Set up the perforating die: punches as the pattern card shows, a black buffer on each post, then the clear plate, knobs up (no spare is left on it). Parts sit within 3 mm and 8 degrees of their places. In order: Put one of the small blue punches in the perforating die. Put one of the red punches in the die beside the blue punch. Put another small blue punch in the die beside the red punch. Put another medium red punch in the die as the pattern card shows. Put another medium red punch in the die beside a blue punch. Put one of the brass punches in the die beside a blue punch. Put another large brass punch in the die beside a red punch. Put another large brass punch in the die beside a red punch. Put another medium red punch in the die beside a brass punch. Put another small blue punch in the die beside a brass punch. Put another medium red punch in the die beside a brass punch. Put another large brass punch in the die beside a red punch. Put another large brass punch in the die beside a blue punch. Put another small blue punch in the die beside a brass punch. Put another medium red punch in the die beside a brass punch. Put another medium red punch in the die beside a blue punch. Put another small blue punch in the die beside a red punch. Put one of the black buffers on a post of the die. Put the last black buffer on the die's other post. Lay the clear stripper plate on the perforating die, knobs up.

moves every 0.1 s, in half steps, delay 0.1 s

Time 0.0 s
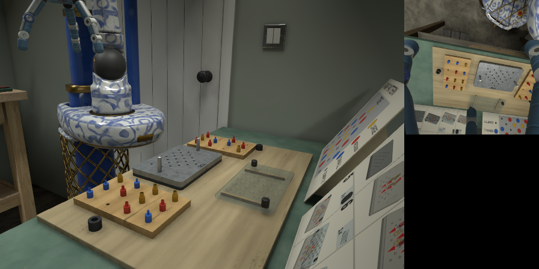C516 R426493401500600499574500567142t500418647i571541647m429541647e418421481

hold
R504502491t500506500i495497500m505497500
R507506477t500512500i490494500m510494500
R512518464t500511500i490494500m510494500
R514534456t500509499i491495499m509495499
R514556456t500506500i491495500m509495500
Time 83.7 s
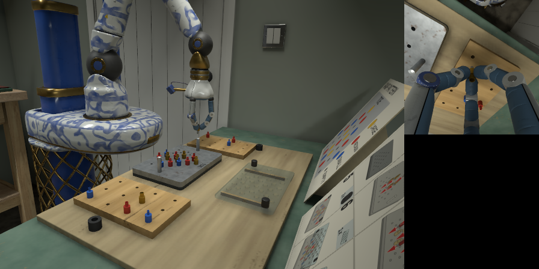C516 R497550455501600501549499587007t500489646i510506646m490506646e446425469

R455500399e496500479
R456504402
R459510405
R468520429
R479530455
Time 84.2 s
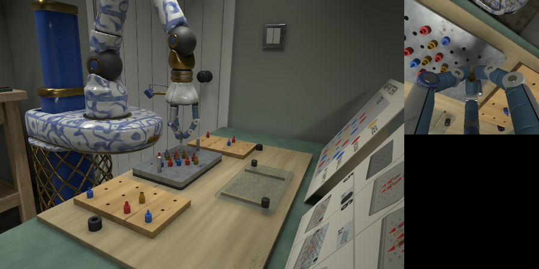C516 R486550429500600501549499587007t500489646i510506646m490506646e445426461

R489526478
R499516493
R500506500
R500502500
hold
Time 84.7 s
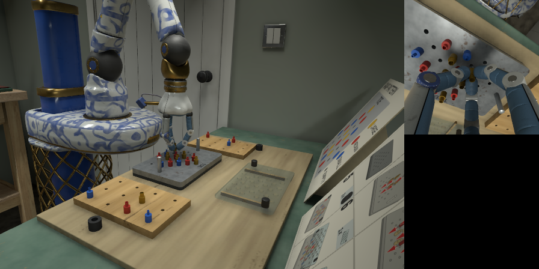C516 R483556422500600500549500587007t500489646i510506646m490506646e449428457

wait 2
R500502500
R501506498
R501508498
R500510500
R500510500
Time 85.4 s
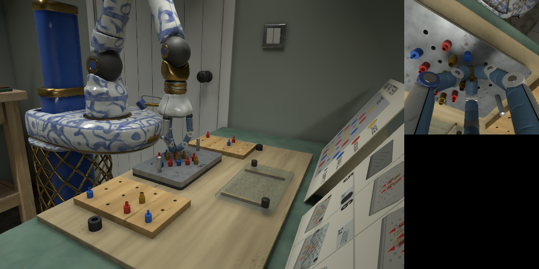C516 R483557422500600500549500587007t500489646i510506646m490506646e450428456

R500510500t500507497i491494495m510494495
Rt500502499i497498498m503498498
Rt500499500i501500500m499500500
Rt500499500i501501500m499501500
R500500500t500498500i501501500m499501500
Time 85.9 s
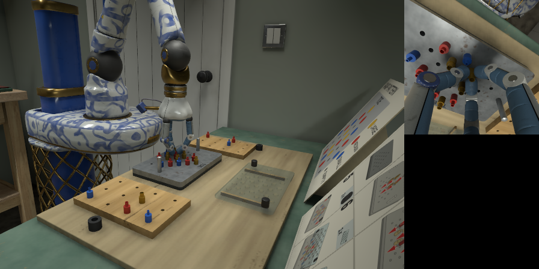C516 R483559422500600500549500587009t500488646i511506646m489506647e452429455

Ri501501500m499501500
hold
Rm498501500
Rt500499500
Ri501500500
Rt500498500
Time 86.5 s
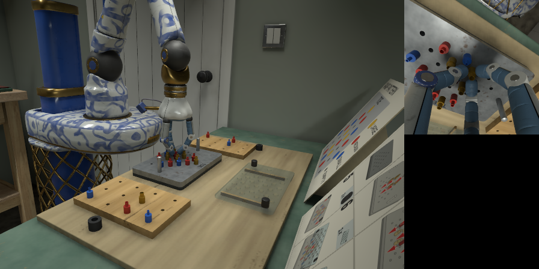C516 R483559422500600500549500587014t500486646i513508646m487508647e452429455

hold
hold
hold
hold
hold
R500480500
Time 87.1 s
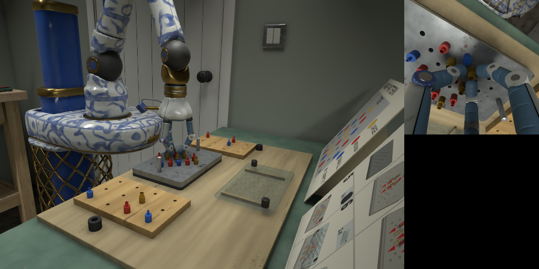C516 R483559422500600500549500587015t500484646i514508646m487508647e452429455

R505462504t500498500i502502500m498501500
R526456521
R551462538
R568474551m499501500
R575488559
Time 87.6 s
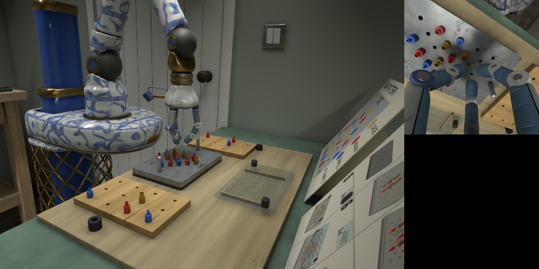C516 R489551427500600500549500587019t500482646i515509646m485509647e447426460

R578496562
R580500563
R579502560
R579504560e545520527
R574512558
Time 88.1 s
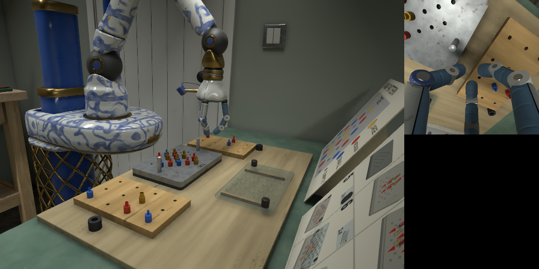C516 R510549443499600500549501587020t500482646i516509646m484509647e456430466

R563522552
R545530533
R524532516
R509520506
hold
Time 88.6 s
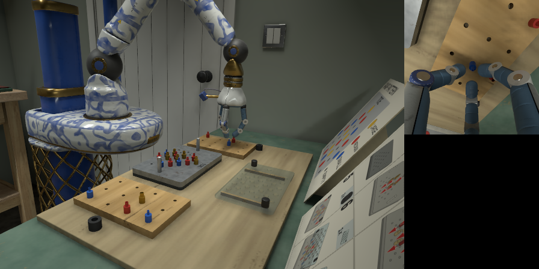C516 R524555455499600500549500587020t500482646i516509646m484509647e468436470

hold
hold
R500510500
R499520502t500502500i498498500m503498500
R499524502t500505500i496497500m505497500
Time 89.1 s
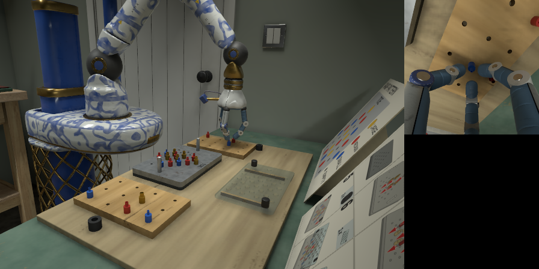C516 R525557455500600500549500587020t500482646i516509646m484509647e469437470

R500520500
R498512499t500505500i496498500m505497500
Rt500505500i496498500m505497500
Rt500499500i496498500m501499500
R500496500t500502498i497498498m504497497
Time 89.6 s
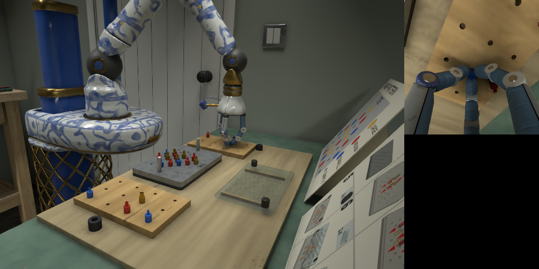C516 R524561455500600500549500587009t500488647i511507647m489506648e471439470

R500480500t500506496i492495495m510494494
R498462495t500509496i491495494m512494493
R480450475m511495494
R461450454
R444466436i490495495m511494494
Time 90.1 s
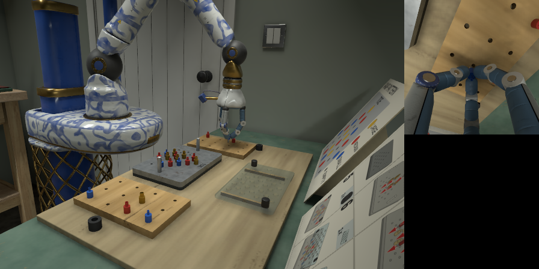C516 R523554453500600500549500587007t500488646i510506646m490506647e466435469

R438484425t500508496i489494494m512493493
R435496422t500509496i488493493m513492492
R432500418t500508496i489494494m512493493
R433502421t500507497i491495495m510494494
R437508427
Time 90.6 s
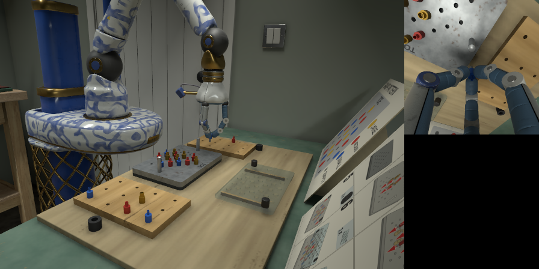C516 R506550433501600500549499587007t500489646i510506646m490506647e456430461

R453520446t500508496i489494494m512493493e501504481
R472528467t500507497i491495495m510494495
R489524485t500508496i490494494m511493493
R496516494t500507497i491495495m510494494
R498508499
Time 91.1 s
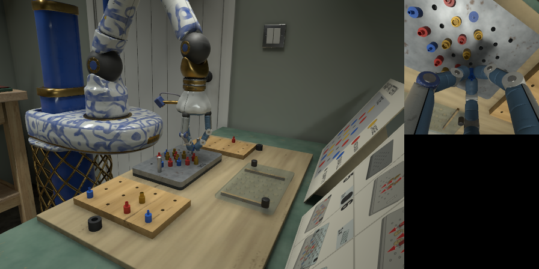C516 R495555420500600500549500587007t500488646i510506646m490506647e456431456

hold
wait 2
R502500501
R502502501
R500506500
R500510500
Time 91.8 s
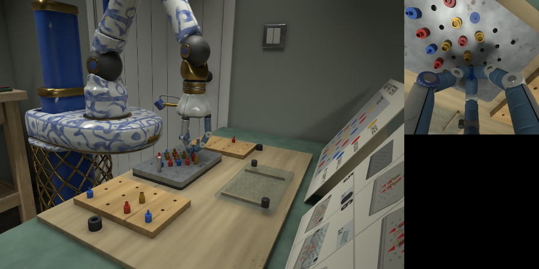C516 R495556420500600500549500587007t500488646i510506646m490505647e457431455

R500510500
R500510500
R500510500
R500510500t500505498i494497497m506496497
Rt500501499i499499499m502499499
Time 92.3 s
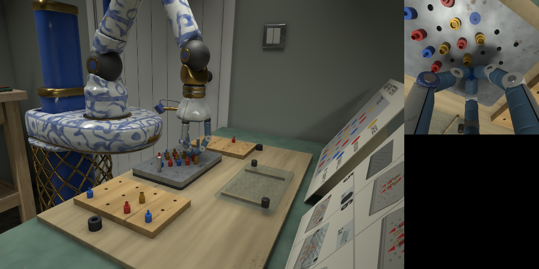C516 R495559420500600500549500587007t500488646i510506646m490505647e458432454

Rt500499500i501500500m499500500
Rt500498500i501501500m499501500
Rt500498500i502501500m498501500
Rt500498500i502501500
hold
Rm498501500
hold
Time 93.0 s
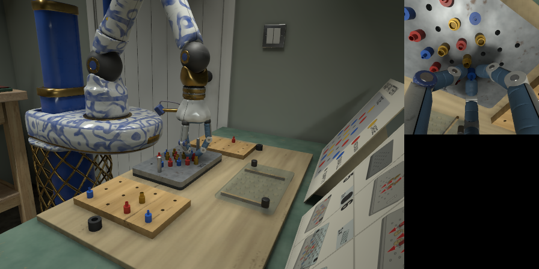C516 R495560420500600500549500587014t500485647i514507647m487507647e459433454

hold
R500478500
R501458507t500498500i502501500m498501500
R508454538t500497500i502502500
R515460569
R521472591i501501500
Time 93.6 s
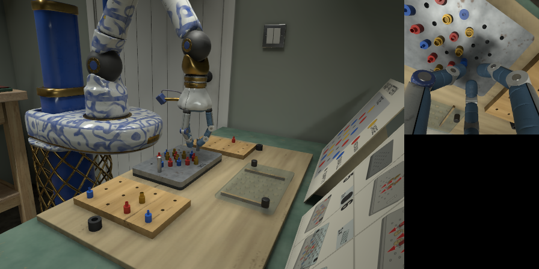C516 R497552425500600500549500587019t500482647i515509647m485508647e454430458

R523488602
R524498605
R523500602
R524500605
R523502602
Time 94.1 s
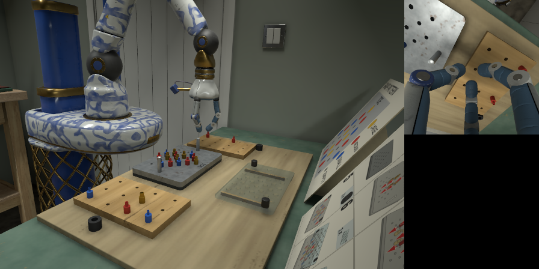C516 R503549453500600499549500587020t500482647i516509647m485509647e450427468

R522512600
R519522590
R514530562e529514529
R507532531
R504522512
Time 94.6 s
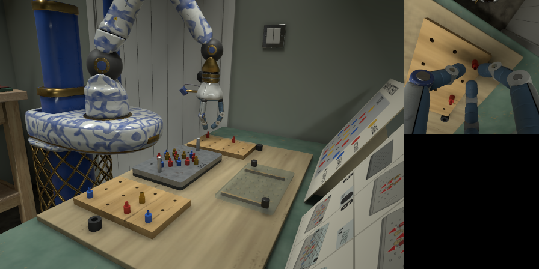C516 R508554475500600500549500587020t500482647i516509647m485509647e455429477

hold
hold
hold
hold
R498510499
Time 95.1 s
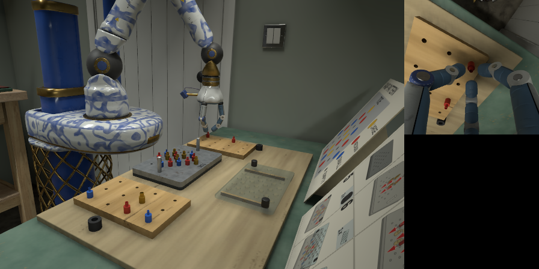C516 R508556476500600500549500587020t500482647i516509647m485509647e457430478

R498520499t500503500i498499500m504498499
R498522499t500505500i496497500m505497499
R500518500t500505500m505497500
R500510500t500505500i496497500m504498500
R500504500t500505500i495498500m504498500
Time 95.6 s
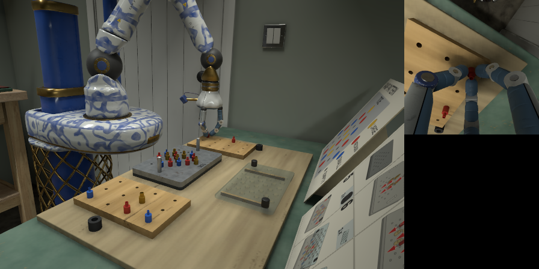C516 R507561476500600500549500587011t500486647i512507647m489506647e460432478

Rt500501500i495498500m501500500
R500496500t500504498i495497497m506497497
R500480500t500508495i491494493m511493493
R498462495i491494493
R486452475
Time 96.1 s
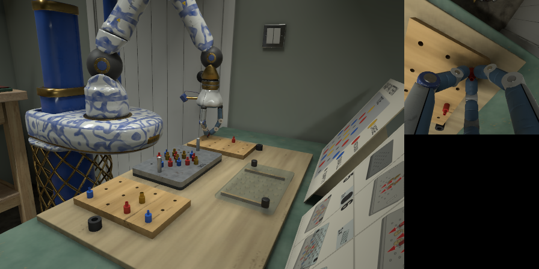C516 R508558476500600500549500587007t500488646i511506646m490505647e459431478

R473452450i490495494m511494494
R461466430t500508496i490494494
R453484418t500509496i488494494m512493493
R452496411t500510495i487493493m514492492
R452498411
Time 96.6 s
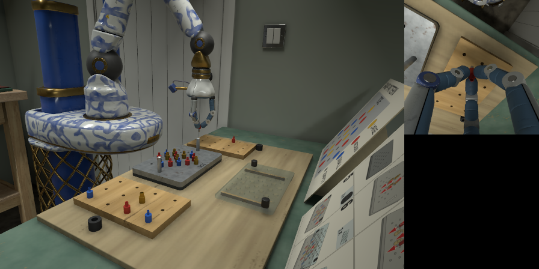C516 R498550459501600501549499587007t500489646i510506646m490505646e447426471

R452500411
R450502411
R451504413
R455508419
R467520439
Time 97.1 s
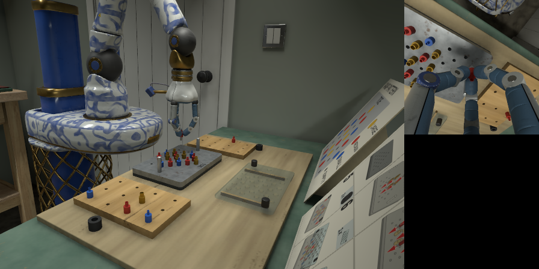C516 R485550435501600501549499587007t500489646i510506646m491505646e442424464

R481530462
R492526484
R498514495
R500506500
R500502500
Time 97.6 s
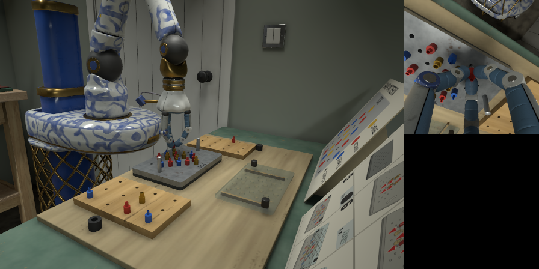C516 R481556428500600500549500587007t500489646i510506646m491505646e447426459

hold
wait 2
R501502498
R501504498
R501508498
R500510500
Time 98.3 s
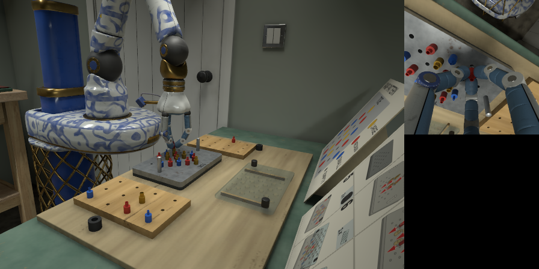C516 R482556428500600500549500587007t500489646i510506646m491505646e447427459

R500510500
R498510499
R498510499t500509496i489493493m512493493
R500508500t500504498i495497497m506497497
Rt500499500i500501500m499500500
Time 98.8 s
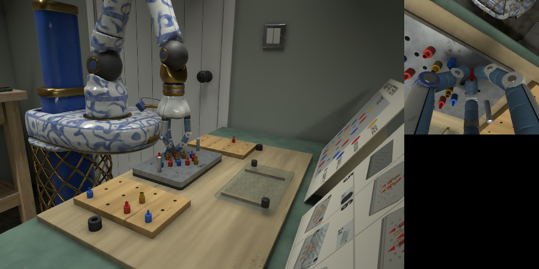C516 R481559427500600500549500587007t500489646i510506646m491505646e450428458

Ri501501500
Rt500498500i501501500m499501500
Rt500498500i502501500m498501500
hold
hold
Rt500499500m498501500
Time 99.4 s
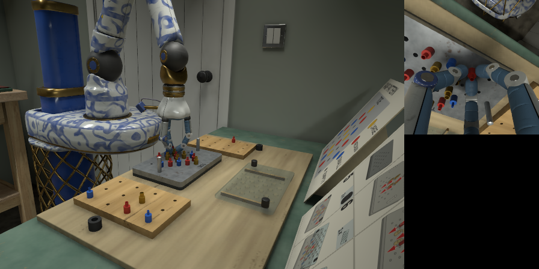C516 R481560427500600500549500587014t500485647i513508647m488507647e450428457

hold
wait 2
R502478501
R507456505t500497500i502501500m498501500
R531450525
R560460544m498501500
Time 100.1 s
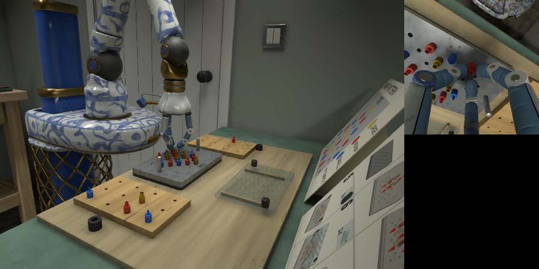C516 R482555428500600500549500587016t500484647i514508647m486508647e446426460

R581476557m499501500e520504530
R587490563
R588498566
R588500566
R588500566
